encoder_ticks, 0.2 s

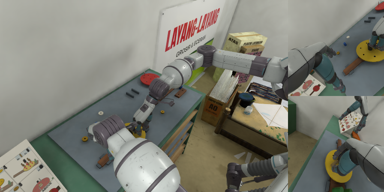R joints 108 20 -93 92 75 -45 10, 726 186 908, 2 4 -100, 42 91 4, 22, tips 21 37 153, 33 79 154, 9 79 154. L joints 98 64 -66 89 84 -60 -4, 812 420 1002, -1 0 -100, -90 44 0, 119, tips 21 14 152, 34 -129 154, 9 -130 155. Torso joints 441. Base. Camera 499 808 1677, 27 -73 -63, -92 -39 7
3282,2280,989,3099,2904,1531,2165,22,21,37,153,33,79,154,9,79,154,3163,2779,1295,3064,3007,1367,2004,119,21,14,152,34,-129,154,9,-130,155,441,0,0,2048

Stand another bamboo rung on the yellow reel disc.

3283,2280,989,3099,2904,1531,2165,24,21,36,153,33,80,154,9,80,154,3163,2779,1295,3064,3007,1368,2004,119,21,14,152,33,-130,154,9,-130,155,441,0,0,2048
